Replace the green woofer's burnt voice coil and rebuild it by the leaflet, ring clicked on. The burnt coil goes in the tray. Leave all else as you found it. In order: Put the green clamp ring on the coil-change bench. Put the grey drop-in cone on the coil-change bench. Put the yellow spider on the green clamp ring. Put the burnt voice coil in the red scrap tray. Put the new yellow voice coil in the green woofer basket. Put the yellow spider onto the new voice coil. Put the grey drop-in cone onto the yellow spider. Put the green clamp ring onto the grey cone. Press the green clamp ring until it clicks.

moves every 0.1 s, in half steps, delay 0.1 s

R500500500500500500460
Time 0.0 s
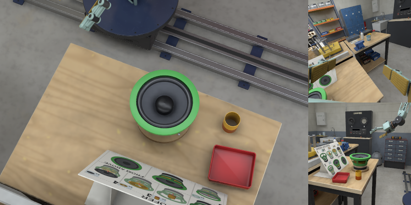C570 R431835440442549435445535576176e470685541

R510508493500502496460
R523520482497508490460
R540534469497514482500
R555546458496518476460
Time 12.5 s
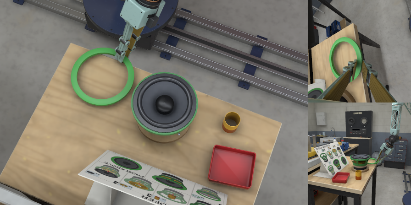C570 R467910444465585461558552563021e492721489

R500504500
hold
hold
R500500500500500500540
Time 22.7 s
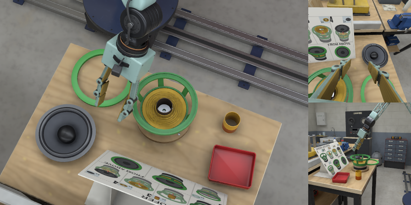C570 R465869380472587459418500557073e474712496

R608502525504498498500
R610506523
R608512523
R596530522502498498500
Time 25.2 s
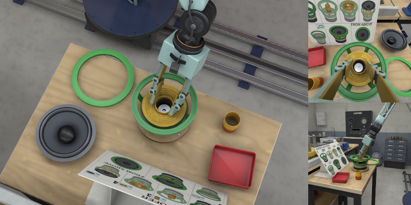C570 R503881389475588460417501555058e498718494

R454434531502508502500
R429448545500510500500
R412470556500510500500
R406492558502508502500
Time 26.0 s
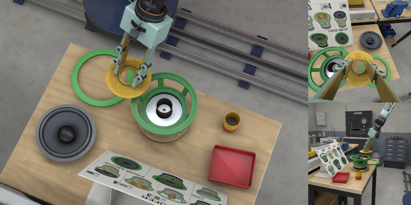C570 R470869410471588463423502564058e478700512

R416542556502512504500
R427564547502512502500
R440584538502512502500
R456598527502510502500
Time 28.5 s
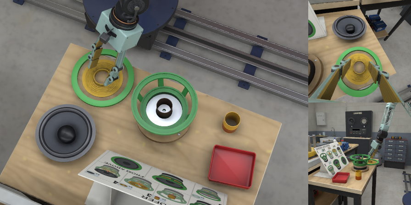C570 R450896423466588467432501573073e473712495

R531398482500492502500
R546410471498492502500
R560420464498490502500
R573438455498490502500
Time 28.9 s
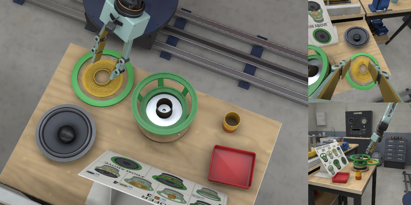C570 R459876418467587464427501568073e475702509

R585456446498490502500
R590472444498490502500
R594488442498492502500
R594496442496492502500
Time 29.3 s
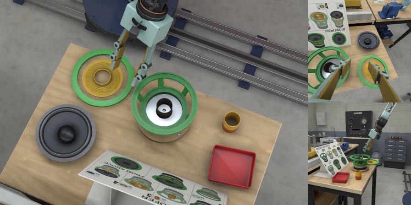C570 R475869408468587462423499564073e482702510

R594500442496492500500
R594510442496490500500
R590526444494490500500
R573548455494490500500
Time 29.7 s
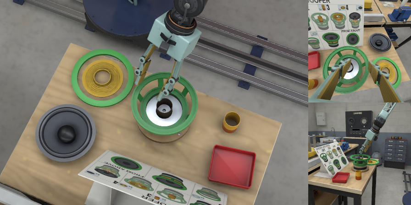C570 R495870396468586460420498560073e493709504

R546566471494490500500
R521570483496492498500
R508560493
R500542500
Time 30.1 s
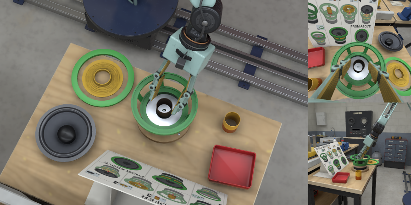C570 R504885390469585457417499556073e502720494

R498526502
R498514500498498498500
hold
hold
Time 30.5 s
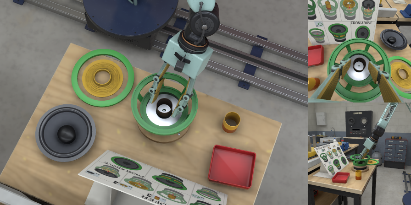C570 R504889390470585456417500555073e502722492

R500500502
hold
R500500500500500500460
R500500500500500500460
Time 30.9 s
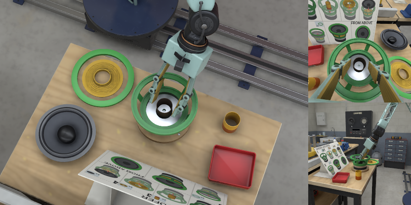C570 R504889390471585455417500555073e502722492

R500500500500500500460
R500500500500500500460
R500500500500500500460
R500500500500500500490
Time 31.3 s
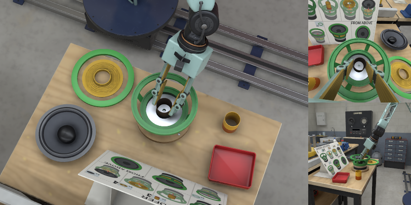C570 R504888390471585455417500555052e502722492

R500500500500500500490
R500500500500500500490
R500490500
R500470500
R500450500
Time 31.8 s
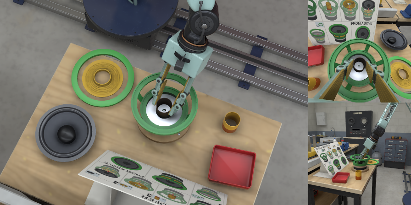C570 R504886390471584455417500555051e502720494

R500438500
R504428496502494500500
R511416491500486500500
R527414478500480500500
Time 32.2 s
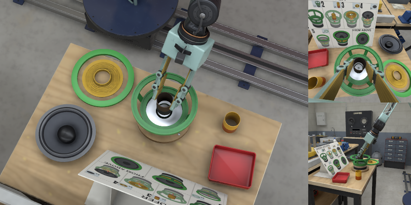C570 R505871389473585454414500551051e498712502

R545426461500478500500
R563448448500478500500
R572470437498478500500
R578486433498480500500
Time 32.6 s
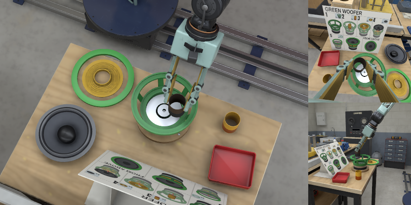C570 R517858380480585452407499537051e499711504

R580498431496480498500
R580502431496480498500
R578504433496480498500
R578514431496478496500
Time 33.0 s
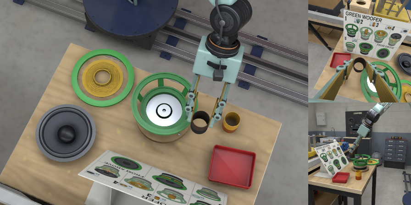C570 R534858365486586450403498524051e505719496

R578524433494476496500
R572536435494476496500
R566552441496476496500
R555568450496474496500
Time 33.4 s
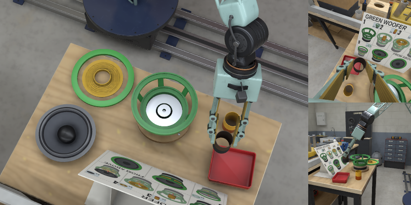C570 R550866352495586449400499508051e511732486

R543584461494474496500
R528584472494476496500
R513578485496482498500
R504556496500488498500
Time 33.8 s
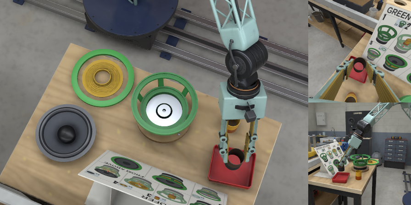C570 R557882346503585447400499492051e514743478

R500534500500494498500
R498516502500496498500
hold
hold
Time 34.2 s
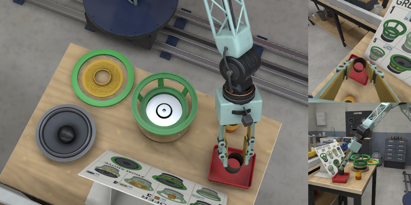C570 R557887346506584447401500488051e514744476

hold
hold
R500516500
R500530500
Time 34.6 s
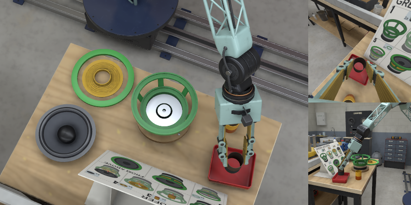C570 R557888346506585447401500488051e514745476

R500542500
R500538500
R500532500
R500524500
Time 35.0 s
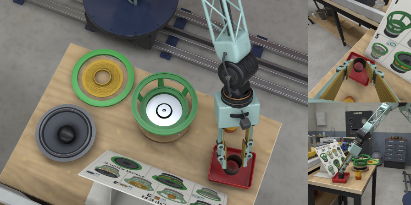C570 R557896346506585447401500488051e515749473

R500510502
hold
hold
hold
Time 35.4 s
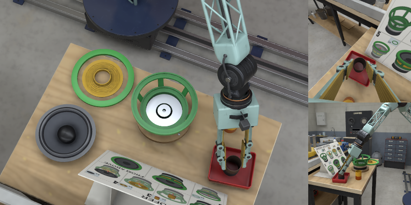C570 R557897346506585447401500488051e515750473

R500500500500500500526
hold
hold
hold
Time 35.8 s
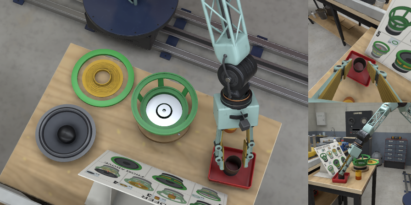C570 R557898346506585447401500488077e515750473

hold
hold
R500496500
R500476500
R500452504500502500500
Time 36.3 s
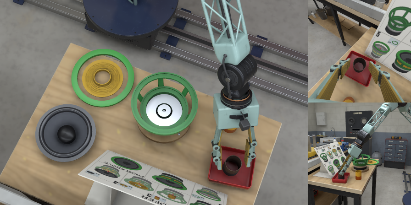C570 R557897346506585447401500488077e515750473

R502436530502506500500
R504440562504510500500
R504460590502512502500
R503486606502512502500
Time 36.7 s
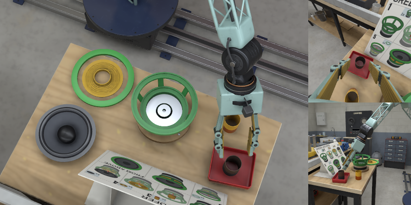C570 R558884354504585447400501493077e514740480

R505504612504512502500
R503506606506512502500
R504516584506510502500
R502524556506508504500
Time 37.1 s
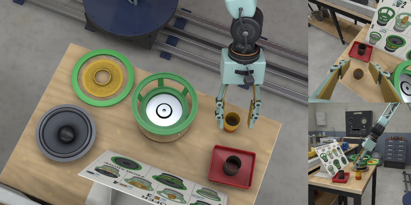C570 R559884378500585447400501501077e518728494

R500526530504506504500
R499520512
hold
hold
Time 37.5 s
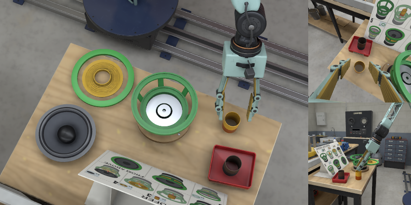C570 R559888382498586448400500504077e520728494

hold
R498518502502500500500
R496536504
R496544502
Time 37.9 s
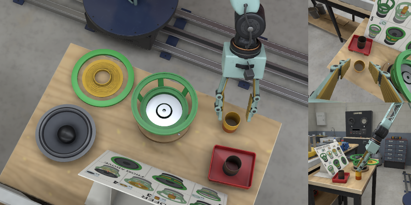C570 R559892383498586449400500504077e521730492

R498538502
R500528502
R500518500
hold
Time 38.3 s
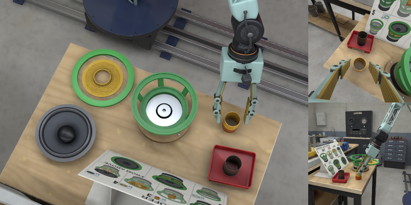C570 R559898383498586449400500504077e523734490

R498502500
hold
hold
R500500500500500500460
R500500500500500500460
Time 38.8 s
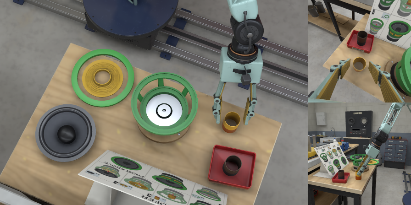C570 R558899383498586449400500504077e523734490

R500500500500500500460
hold
R500500500500500500460
R500500500500500500460
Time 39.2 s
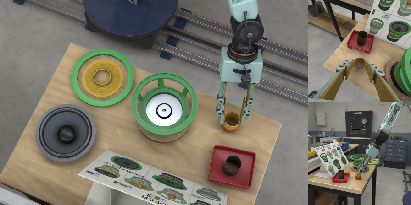C570 R558899383498586449400500504052e522734490

R500500500500500500490
R500500500500500500490
R500496500500500500490
R500478500500502500500
R500454500
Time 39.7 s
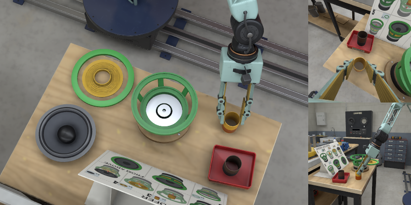C570 R558897383498586449400500504051e522733491

R496426502500506500500
R492408503500512500500
R486400503502516500500
R476402504502518502500
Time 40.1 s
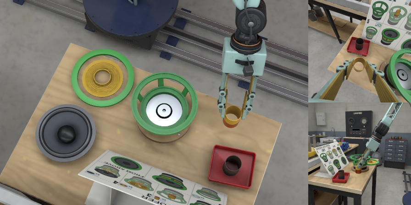C570 R557879383495586449401501512051e518723498

R462408503500520502500
R446414506500520502500
R426432509500520502500
R413452512502520502500
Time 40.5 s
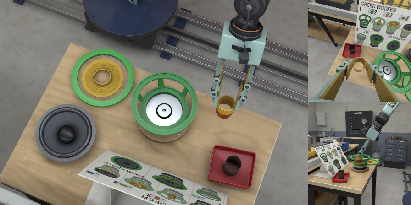C570 R548862384489586450403501523051e513716504

R405474512500518502500
R398490511500516502500
R397502513500516502500
R397510513502518502500
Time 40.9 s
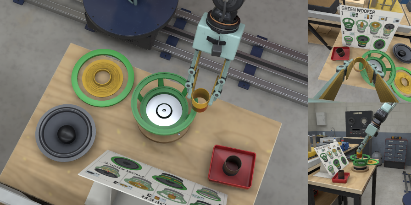C570 R528858387483586452406501535051e504709508

R405526512502520502500
R414548510502520504500
R436572508500520504500
R458582507500518502500
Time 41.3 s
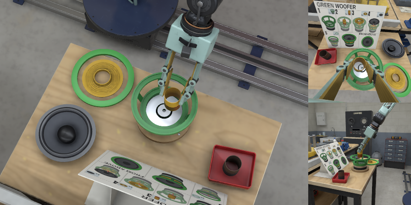C570 R507867390476586456413501548051e496710504

R478574503500514502500
R490554501500508502500
R498530502500504502500
R500516502
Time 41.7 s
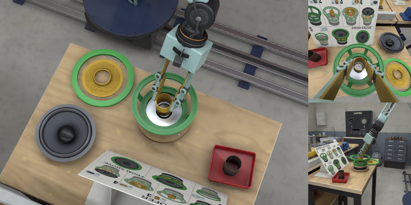C570 R504879390472586457416500554051e498715498

R500508502500502500500
hold
hold
hold
R502510500
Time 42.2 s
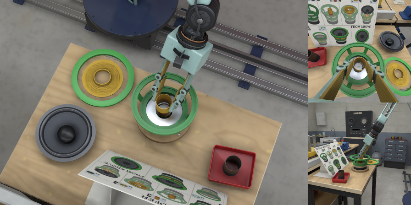C570 R504880390472586458417500555051e499717496

R502520500
R502528500
R502526500
R500526500
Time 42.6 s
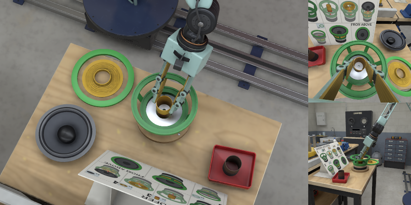C570 R504885390472586458417500555051e500719494

R500526500
R500516500
hold
R500500500
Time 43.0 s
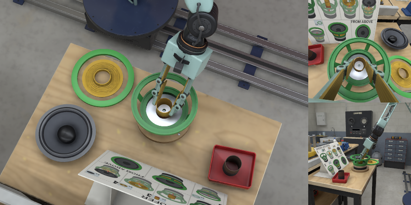C570 R504889390472586458417500555051e502722492

hold
R500500500500500500522
hold
hold
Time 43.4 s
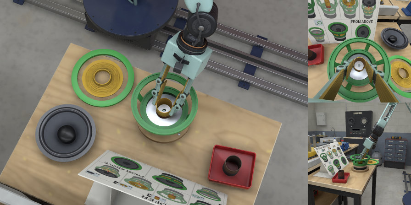C570 R504889390472586458417500555054e501722492

hold
hold
hold
R500496500
R500476500
